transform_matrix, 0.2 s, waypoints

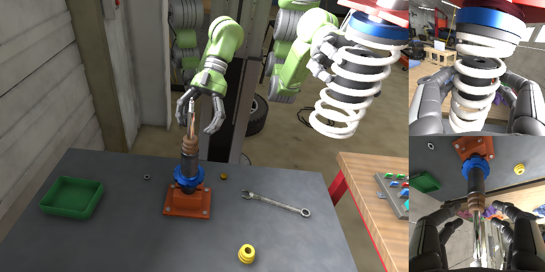R 557 -59 309, 62 -16 -77, 26 96 1, 56, tips 19 -36 147, 18 36 146, -18 36 147, -18 -36 146. L 636 227 541, 100 8 0, 8 -98 18, 56, tips 17 37 145, 18 -35 146, -18 -51 147, -18 39 145. Base. Camera 1073 21 726, -75 -8 -65, -16 98 6
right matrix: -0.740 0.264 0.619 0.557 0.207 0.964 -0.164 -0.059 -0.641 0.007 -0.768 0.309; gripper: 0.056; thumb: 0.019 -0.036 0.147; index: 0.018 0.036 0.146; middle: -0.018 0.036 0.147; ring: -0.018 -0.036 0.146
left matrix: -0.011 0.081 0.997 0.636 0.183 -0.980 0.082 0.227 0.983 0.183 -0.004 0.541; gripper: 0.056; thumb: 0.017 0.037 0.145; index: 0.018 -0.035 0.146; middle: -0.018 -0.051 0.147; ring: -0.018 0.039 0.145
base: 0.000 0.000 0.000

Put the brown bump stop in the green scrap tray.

right matrix: -0.735 0.264 0.624 0.581 0.203 0.965 -0.169 -0.067 -0.647 0.003 -0.763 0.301; index: 0.018 0.036 0.147; ring: -0.018 -0.036 0.147
left matrix: -0.015 0.081 0.997 0.635 0.179 -0.980 0.082 0.226 0.984 0.180 0.000 0.545; gripper: 0.041; thumb: 0.018 0.005 0.135; index: 0.018 0.017 0.120; middle: -0.018 0.013 0.124; ring: -0.018 -0.018 0.119
